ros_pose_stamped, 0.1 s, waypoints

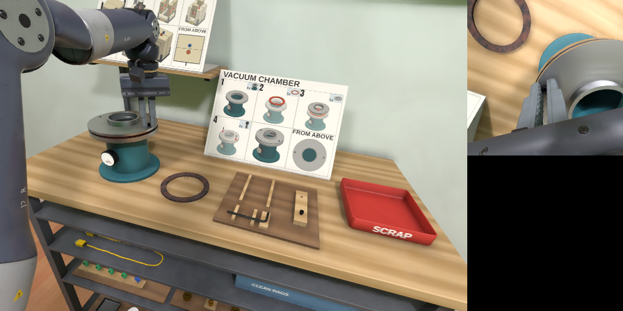R 549 -46 159, -1 0 -100, -46 89 0, 8. Base. Camera -45 -267 405, 88 -2 -48, 2 -100 8
pose: {position: {x: 0.5492, y: -0.0462, z: 0.1591}, orientation: {x: 0.235, y: -0.972, z: -0.001, w: 0.004}}
gripper: {position: 0.0084}
base: {forward: 0.0000, left: 0.0000, turn_left: 0.000}

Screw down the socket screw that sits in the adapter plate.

pose: {position: {x: 0.5495, y: -0.0466, z: 0.1600}, orientation: {x: 0.242, y: -0.970, z: 0.001, w: 0.005}}
gripper: {position: 0.0005}
base: {forward: 0.0000, left: -0.0001, turn_left: 0.000}
